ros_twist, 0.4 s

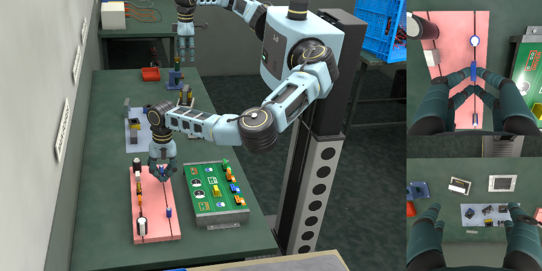R 361 -323 277, 0 0 -100, 0 100 0, 112, tips 19 -66 131, 19 66 131, -19 66 131, -19 -66 131. L 503 178 60, 0 0 -100, -100 1 0, 3, tips 19 8 131, 19 -10 131, -19 -6 130, -19 4 130. Base. Camera 596 1181 826, -18 -83 -52, -98 19 4

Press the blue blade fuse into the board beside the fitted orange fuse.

right_twist: {linear: {x: 0.000, y: 0.000, z: 0.000}, angular: {x: 0.00, y: 0.00, z: 0.00}}
right_gripper: {position: 0.112}
right_thumb: {thumb_x: 0.000, thumb_y: 0.000, thumb_z: 0.000}
right_index: {index_x: 0.000, index_y: 0.000, index_z: 0.000}
right_middle: {middle_x: 0.000, middle_y: 0.000, middle_z: 0.000}
right_ring: {ring_x: 0.000, ring_y: 0.000, ring_z: 0.000}
left_twist: {linear: {x: -0.006, y: 0.003, z: 0.008}, angular: {x: 0.00, y: 0.00, z: 0.00}}
left_gripper: {position: 0.000}
left_thumb: {thumb_x: 0.000, thumb_y: 0.000, thumb_z: 0.000}
left_index: {index_x: 0.000, index_y: 0.000, index_z: 0.000}
left_middle: {middle_x: 0.000, middle_y: 0.000, middle_z: 0.000}
left_ring: {ring_x: 0.000, ring_y: 0.000, ring_z: 0.000}
cmd_vel: {linear: {x: 0.000, y: 0.000}, angular: {z: 0.000}}
